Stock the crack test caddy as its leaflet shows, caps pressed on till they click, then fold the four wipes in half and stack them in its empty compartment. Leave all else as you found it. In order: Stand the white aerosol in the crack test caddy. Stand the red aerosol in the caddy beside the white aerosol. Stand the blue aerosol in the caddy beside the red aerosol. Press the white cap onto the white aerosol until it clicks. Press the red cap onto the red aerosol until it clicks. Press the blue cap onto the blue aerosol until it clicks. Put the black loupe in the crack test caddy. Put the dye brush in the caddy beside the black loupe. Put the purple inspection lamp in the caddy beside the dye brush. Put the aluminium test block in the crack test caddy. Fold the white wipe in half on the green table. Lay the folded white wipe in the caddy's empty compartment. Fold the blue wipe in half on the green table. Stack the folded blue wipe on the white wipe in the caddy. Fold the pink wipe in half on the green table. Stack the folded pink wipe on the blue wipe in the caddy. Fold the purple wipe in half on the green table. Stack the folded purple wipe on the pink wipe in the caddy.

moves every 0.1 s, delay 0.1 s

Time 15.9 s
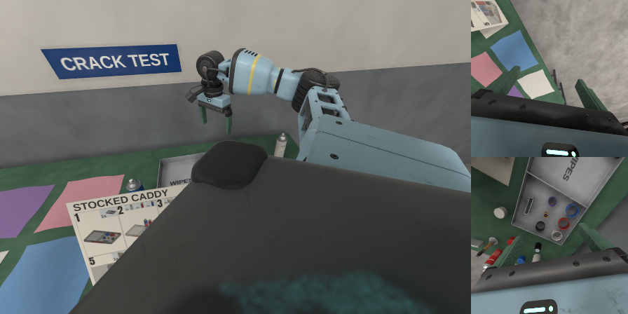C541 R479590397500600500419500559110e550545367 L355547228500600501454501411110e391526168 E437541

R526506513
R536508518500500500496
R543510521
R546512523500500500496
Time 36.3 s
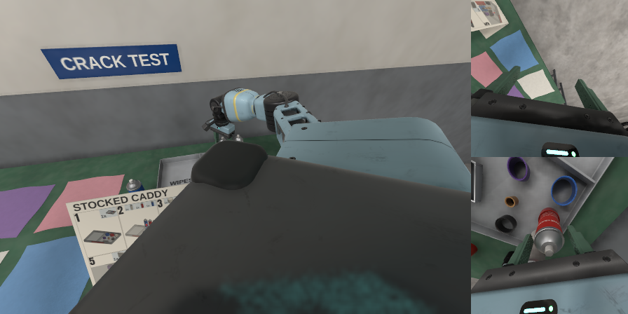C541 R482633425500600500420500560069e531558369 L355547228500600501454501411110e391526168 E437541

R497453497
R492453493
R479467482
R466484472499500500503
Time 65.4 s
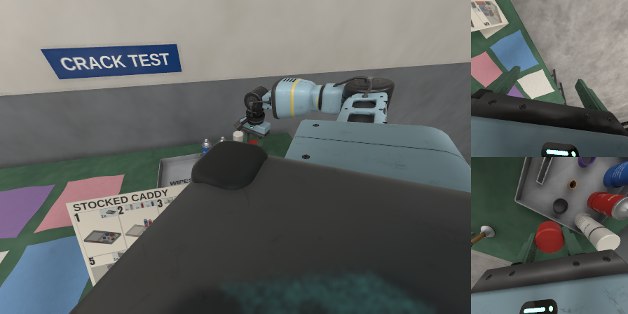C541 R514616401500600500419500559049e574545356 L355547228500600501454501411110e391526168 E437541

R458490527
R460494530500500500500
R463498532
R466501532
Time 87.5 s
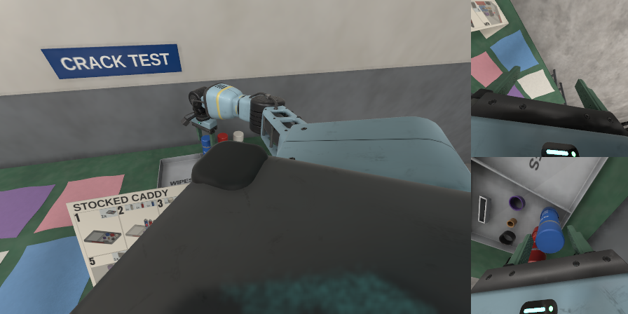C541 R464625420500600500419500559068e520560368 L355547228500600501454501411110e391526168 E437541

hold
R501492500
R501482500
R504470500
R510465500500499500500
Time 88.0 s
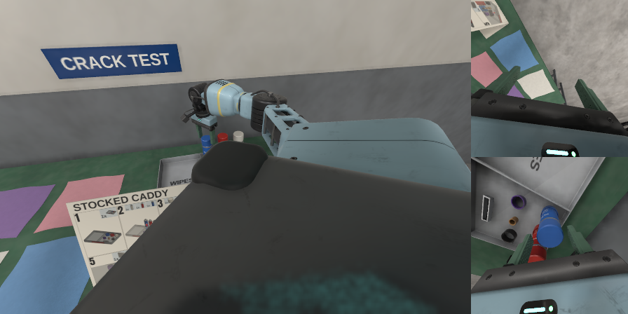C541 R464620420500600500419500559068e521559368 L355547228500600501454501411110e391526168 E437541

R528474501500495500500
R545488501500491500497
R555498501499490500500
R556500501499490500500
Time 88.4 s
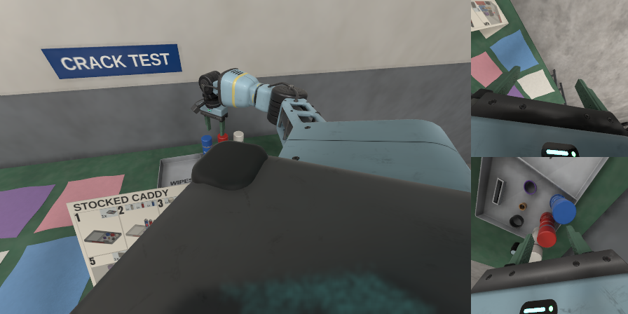C541 R478610420500600501414500552065e533554369 L355547228500600501454501411110e391526168 E437541

R555501501500490500500
R555501501500489500497
R555501501500489500500
R555501501500490499500
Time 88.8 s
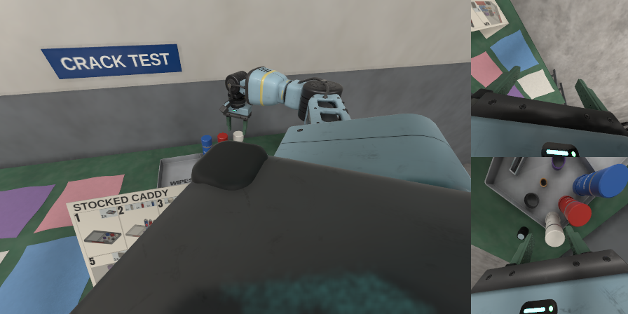C541 R502611421500600500407500537062e554550366 L355547228500600501454501411110e391526168 E437541

R555501501500490499500
R553503501499490500500
R546509500499491500500
R537517501500493500497e515495491
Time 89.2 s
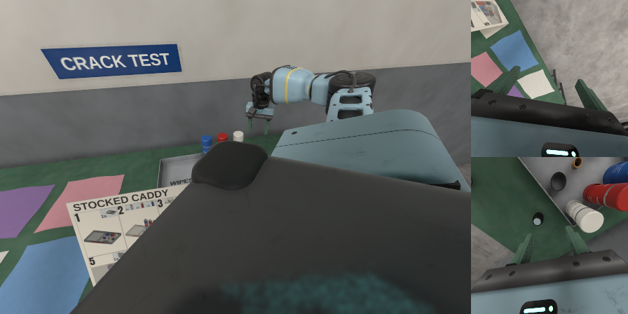C541 R525612421500600500403500523062e568543360 L355547228500600501454501411110e391526168 E437541

R524525501e508502495
R513530501
R506533501
R504534500
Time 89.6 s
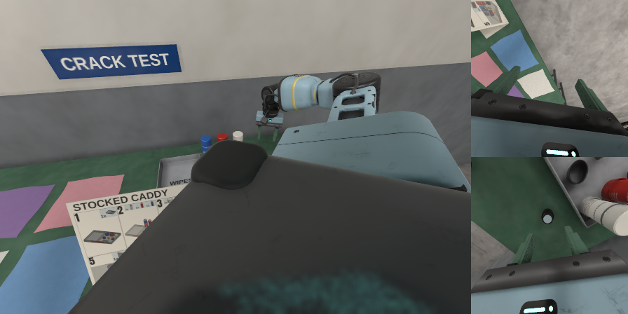C541 R534623422500600500402500518059e571543358 L354547228500600501454501411110e391526168 E437541

R502527500
R502518500
R501509500
R501503500
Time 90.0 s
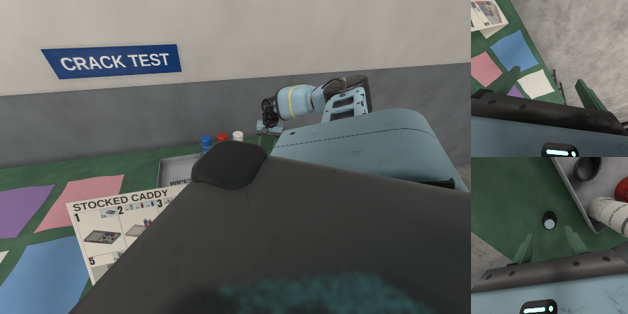C541 R535634421500600500402500519059e568545360 L354547228500600501454501411110e391526168 E437541

hold
R500500500
R500501500
R500506500
R500512500500500500497
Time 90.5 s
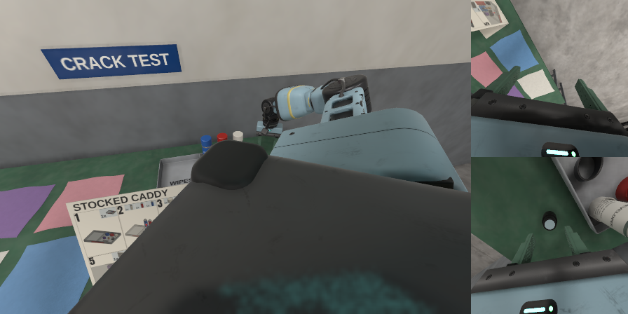C541 R536635422500600500402500519059e568546360 L354547228500600501454501411110e391526168 E437541

R499519501
R499524501500499500496
R500526500
R500524500
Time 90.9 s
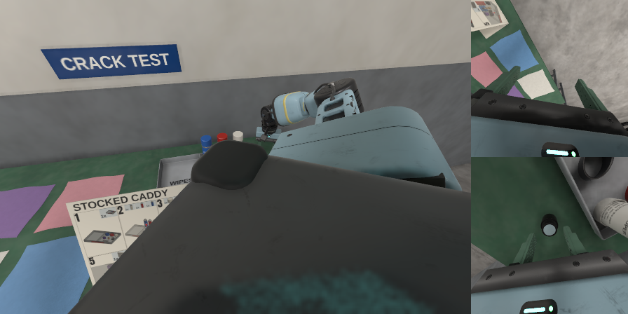C541 R536643422500600500402500518055e564548362 L354547228500600501454501411110e391526168 E437541

R500519500
R500513500
R501507500
hold
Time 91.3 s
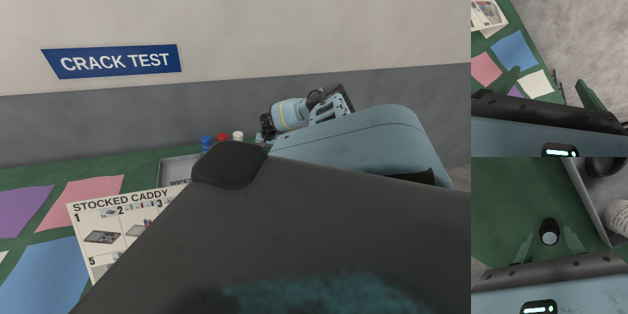C541 R536651422500600500402500518055e561552363 L354547228500600501454501411110e391526168 E437541

R500500500
hold
R500500500500500500460
R500500500500500500460
R500500500500500500460
R500499500500500500461
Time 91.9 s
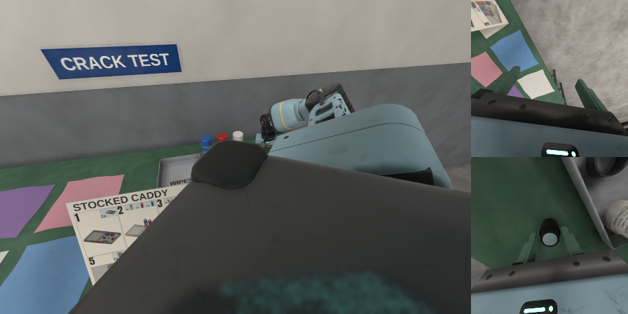C541 R536651422500600500402500518040e560552363 L354547228500600501454501411110e391526168 E437541

hold
hold
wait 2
R500493500
R500483500
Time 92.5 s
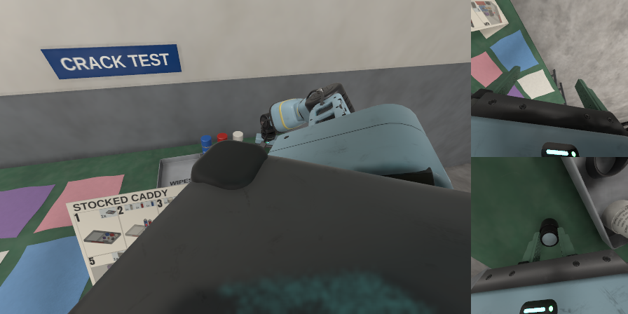C541 R536651422500600500402500518033e560552363 L354547228500600501454501411110e391526168 E437541

R499470499
R495463497500499500500
R482468489500494500500
R468480481500488500500
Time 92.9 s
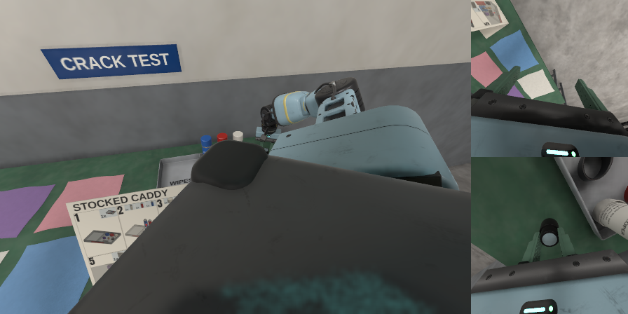C541 R535639421500600500402500517033e566547361 L354547228500600501454501411110e391526168 E437541

R458491475500484500500
R455497473500483500500
R456500473499483500500
R460502476499485500500
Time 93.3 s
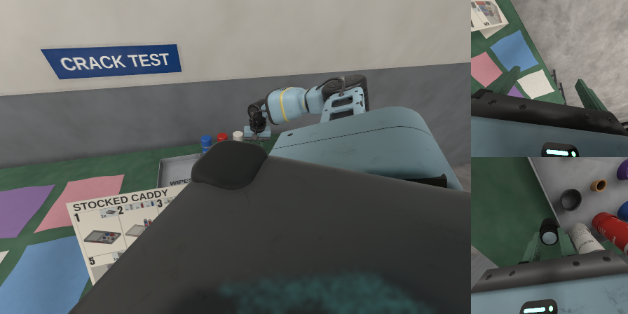C541 R521634413500600500400500499033e567546361 L354547228500600501454501411110e391526169 E437541

R471507482500489500500
R483512489500494500500
R493514495
R498514499500499500500
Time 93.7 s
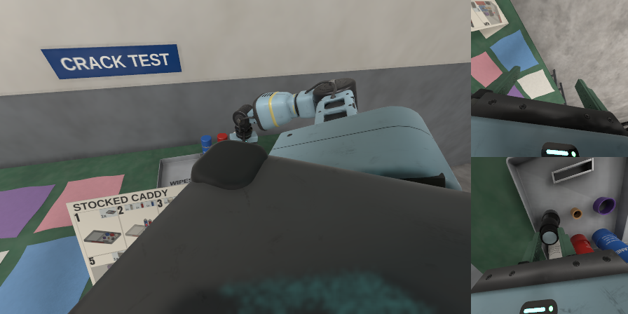C541 R506637403500600500402500479033e562548363 L354547228500600501454501411110e391526169 E437541

R500509500
hold
hold
hold
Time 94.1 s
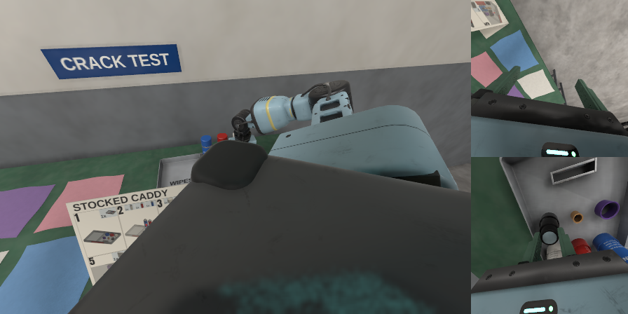C541 R505641403500600500402500478033e561550363 L354547228500600501454501411110e391526168 E437541

R501504501
R501508501
R500510500
R500509500
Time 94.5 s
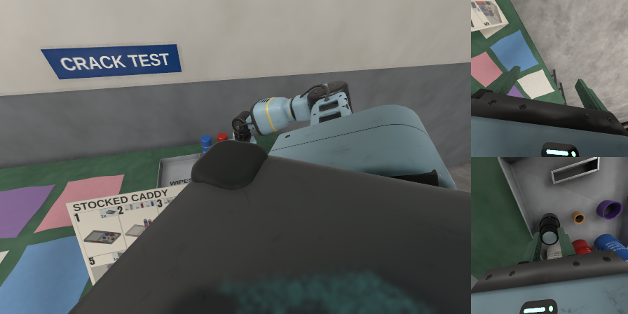C541 R505643403500600500402500478033e560550363 L354547228500600501454501411110e391526168 E437541

R500509500
R500509500
R500510500
R500510500
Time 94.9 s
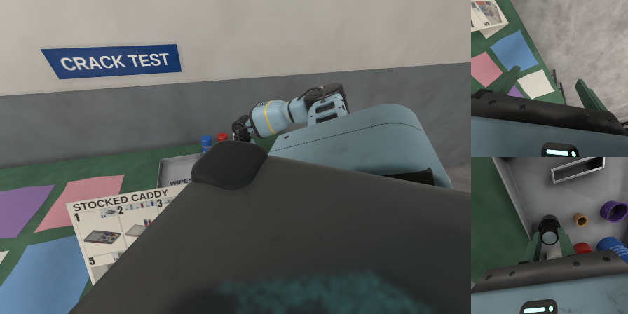C541 R505647403500600500402500478033e559552364 L354547228500600501454501411110e391526168 E437541

R500509500
R500509500
R500510500
hold
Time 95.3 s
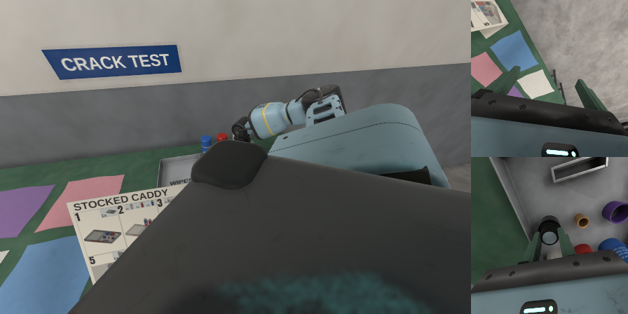C541 R505649404500600500402500479033e557553365 L354547228500600501454501411110e391526169 E437541

hold
hold
R500506500499500500518
R500502500
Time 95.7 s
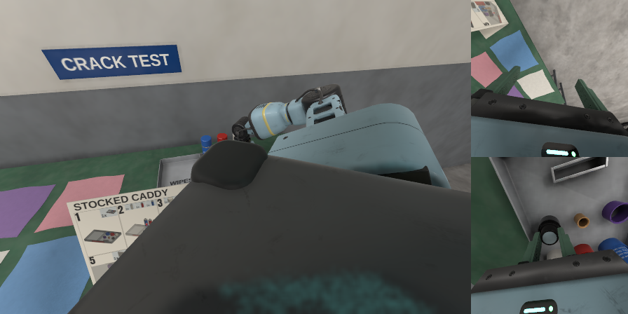C541 R505648404500600500402500479033e558553365 L354548228500600501454501411110e391526169 E437541

R500500500
hold
hold
hold
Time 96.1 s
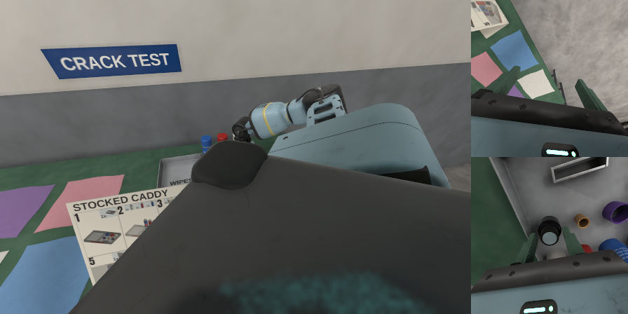C541 R506649403500600500402500479051e558553364 L355547228500600501454501411110e391526168 E437541

hold
hold
hold
hold
R500493500
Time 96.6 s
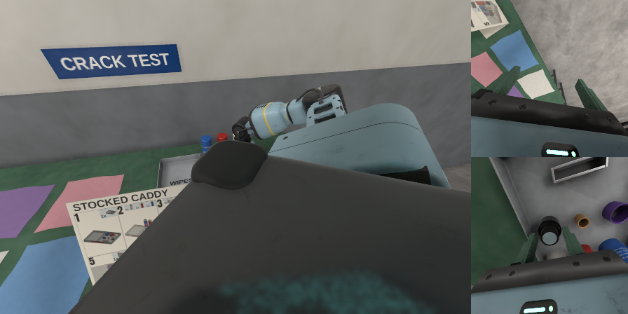C541 R506649403500600500402500479051e558553364 L354547228500600501454501411110e391526168 E437541

R500485500
R500474500
R502465499
R510460495500502500500
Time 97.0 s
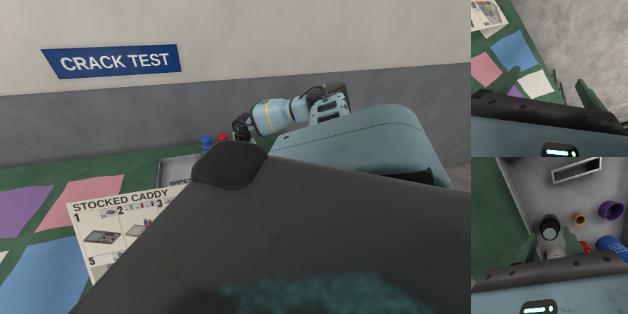C541 R506644403500600499402500478051e560550363 L354547228500600501454501411110e391526168 E437541

R520462488500503500500e529484486
R531473481500505500500e535482480
R539484477500507500497e536480476
R544491475500508500500e535478473
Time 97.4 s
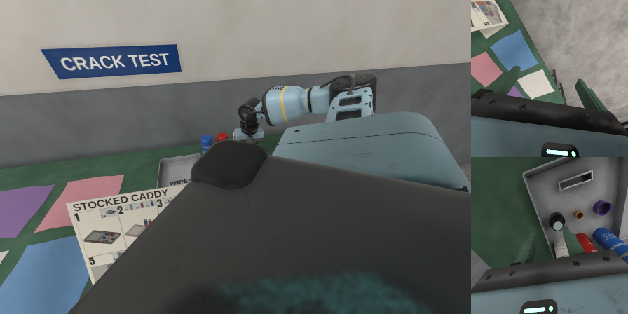C541 R513627398500600500401500483051e572543357 L354547228500600501454501411110e391526168 E437541

R543492475500508500500e533479471
R544493474499508500500e530480469
R544494474499508500500e528481467
R543492475499508500500e526481465
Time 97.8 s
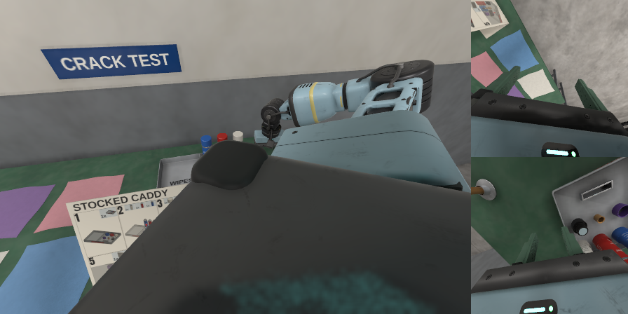C541 R530623389500600501400500493048e587533345 L355547228500600501454501411110e391526168 E437541

R543492475500508500500e524482463
R544493474500507499500e521483461
R543492475500507500497e519484460
R542493475499508500500e516486460
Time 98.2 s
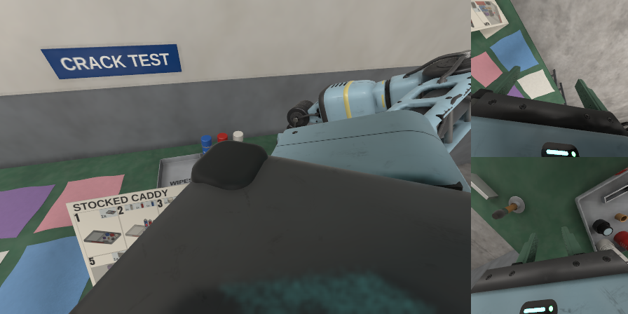C541 R552620376500600501400500507048e598525328 L355547228500600501454501411110e391526168 E437541

R540494477499507500500e514488462
R534499481500505500500e509492470
R526503486500503500500e507496478
R518507490e504500488
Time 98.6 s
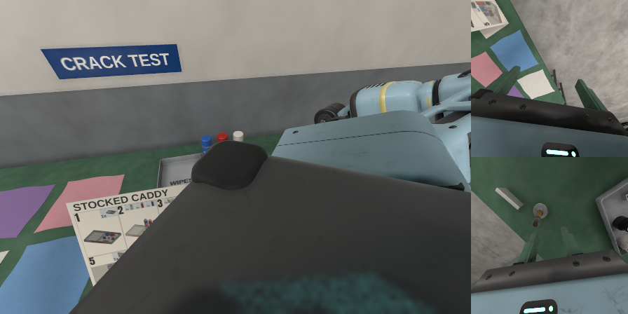C541 R568617367499600500401499517045e604520312 L355547228500600501454501411110e391526168 E437541

R512508494e502502494
R506505497
R502502499
hold
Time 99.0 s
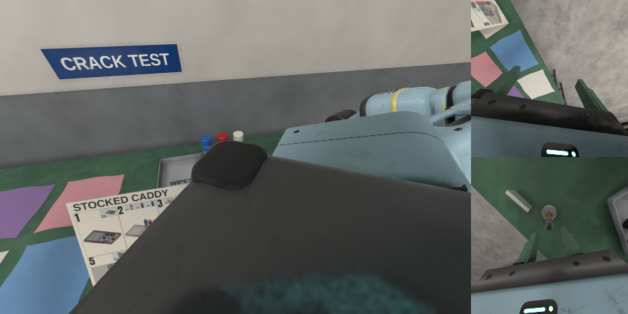C541 R574620363500600500402500518045e605521308 L355547228500600501454501411110e391526168 E437541

hold
R500506500
R500512500500501500495e496498511
R499519500e493495519
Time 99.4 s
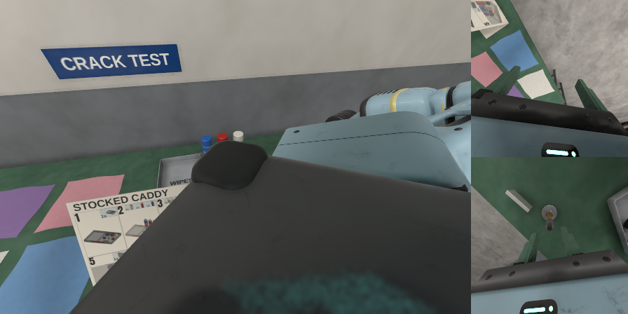C541 R574621363500600500402500518045e605521309 L355547228500600501454501411110e391526168 E437541

R499524500e491497522
R500525500
R501524500500499499497
R500523500
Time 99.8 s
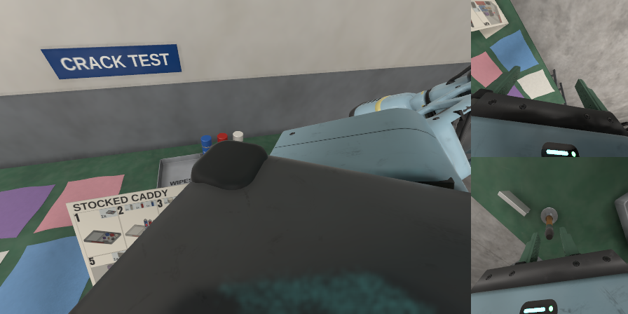C541 R574631363500600500402500519040e602520317 L355547228500600500454501411110e391526168 E437541

R500523500500500500500
R500519500
R500514500
R500507500
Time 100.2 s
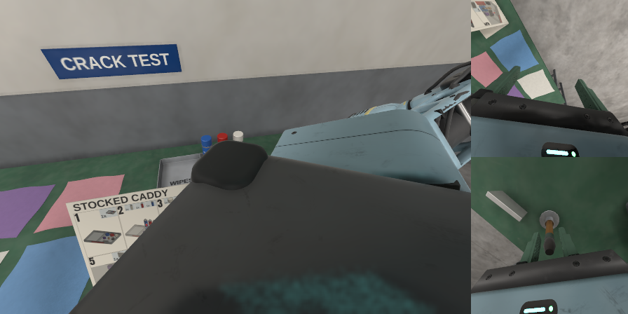C541 R574640363500600500402500518037e601525323 L355547228500600501454501411110e391526168 E437541

hold
R500500500
hold
R500500500500500500464
hold
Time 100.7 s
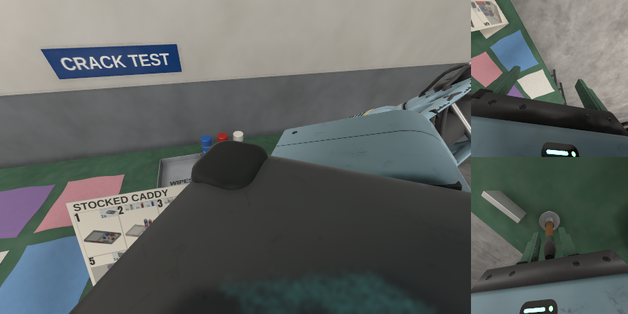C541 R574642363500600500402500518037e600526324 L355547228500600501454501411110e391526168 E437541

hold
hold
hold
hold
R500494500
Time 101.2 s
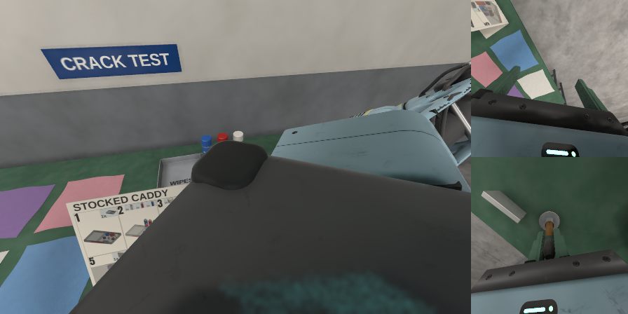C541 R574642363500600500402500518018e600526324 L355547228500600501454501411110e391526168 E437541

R500489500e503495492
R500486500e503494490
R500485500e502493491
R500484500
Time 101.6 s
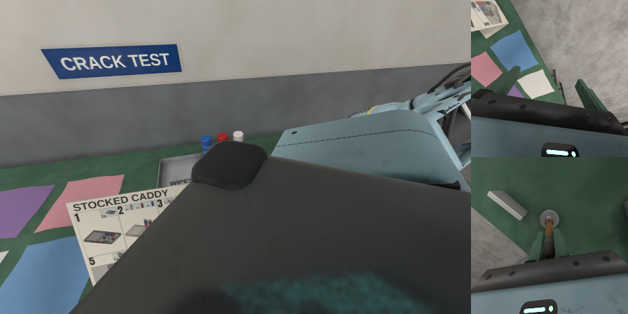C541 R574637363500600500402500518018e601524321 L355547228500600501454501411110e391526168 E437541

R500483500
R500478500
R495473502
R480477508500498500500e497493501
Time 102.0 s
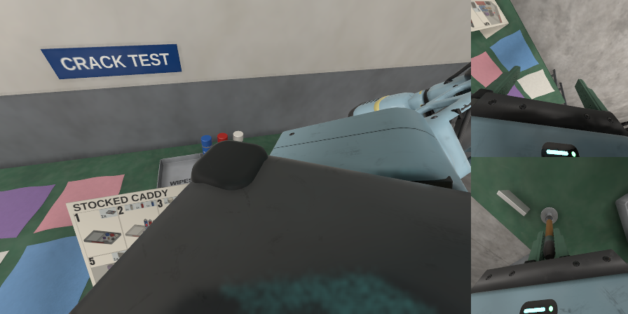C541 R574628363500600500402500518018e602520317 L355547228500600501454501411110e391526168 E437541

R463485515500495500500e493501517
R453493519500493500500e488507530
R450499521500493500500e485511536
R450501521500493500500e483515537
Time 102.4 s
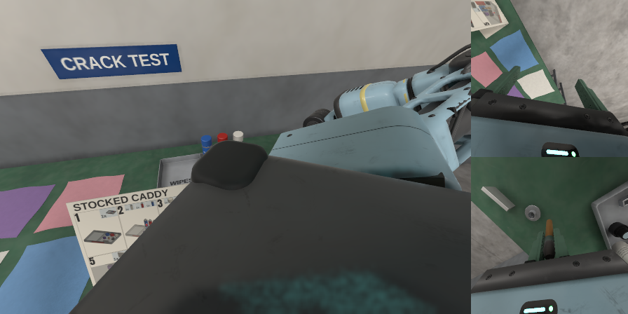C541 R558623370500600500401500510018e599519323 L355547228500600501454501411110e391526168 E437541

R450501521500493501500e481517536
R449501521500494501500e479519536
R449500521500494500500e477521535
R450500521501493500500e475522533
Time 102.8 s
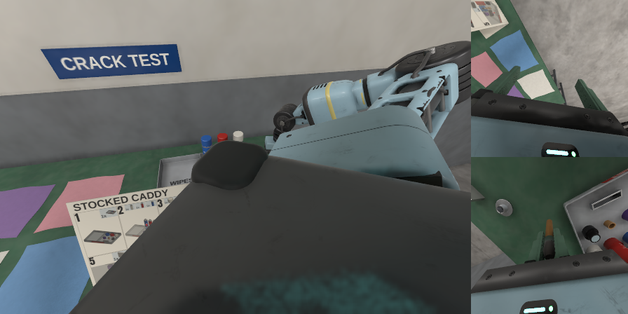C541 R536623379500600499400500501018e590526339 L355547228500600501454501411110e391526168 E437541

R450501520501493500500e472523531
R450501520500493500500
R450501520500493500500
R450500521500494501500
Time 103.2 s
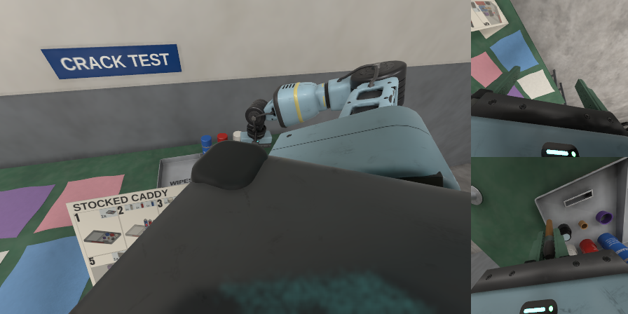C541 R514624388501600499401500490018e578536353 L355547228500600501454501411110e391526168 E437541

R451501520500494501500
R456502518501494500500
R463504516501494500500
R476510511
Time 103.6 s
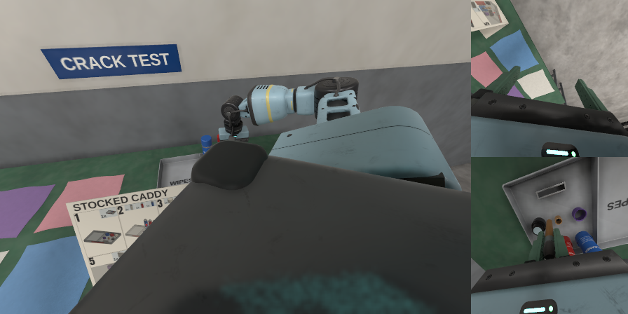C541 R494624396500600500402500481018e562547363 L355547228500600501454501411110e391526168 E437541

R488516507
R496518504
R499515503
R500509501
